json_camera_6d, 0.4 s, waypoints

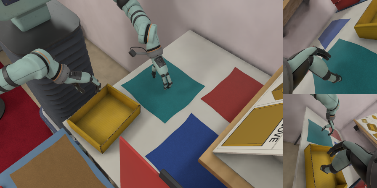R -189 -16 815, 14 56 82, 99 -15 -7, 40, tips 13 13 104, 18 65 105, 3 66 105. L 77 -51 926, 2 60 80, -61 -63 49, 64, tips 13 -2 105, 18 -78 105, 4 -77 105. Base. Camera 780, -1 -58 -81
{"right": {"position": [-0.189, -0.016, 0.815], "rotation": [-0.083, -0.814, 0.575, 0.987, -0.148, -0.068], "gripper": 0.040, "thumb": [0.013, 0.013, 0.104], "index": [0.018, 0.065, 0.105], "middle": [0.003, 0.066, 0.105]}, "left": {"position": [0.077, -0.051, 0.926], "rotation": [-0.796, 0.494, -0.350, -0.606, -0.630, 0.486], "gripper": 0.064, "thumb": [0.013, -0.002, 0.105], "index": [0.018, -0.078, 0.105], "middle": [0.004, -0.077, 0.105]}, "base": [0.000, 0.000, 0.000]}

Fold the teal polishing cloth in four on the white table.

{"right": {"position": [-0.189, -0.016, 0.815], "rotation": [-0.083, -0.814, 0.574, 0.987, -0.148, -0.068], "gripper": 0.040, "thumb": [0.013, 0.013, 0.104], "index": [0.018, 0.065, 0.105], "middle": [0.003, 0.065, 0.105]}, "left": {"position": [0.118, -0.086, 0.947], "rotation": [-0.783, 0.513, -0.353, -0.622, -0.621, 0.477], "gripper": 0.044, "thumb": [0.013, -0.007, 0.105], "index": [0.018, -0.071, 0.106], "middle": [0.004, -0.071, 0.105]}, "base": [0.000, 0.000, 0.000]}
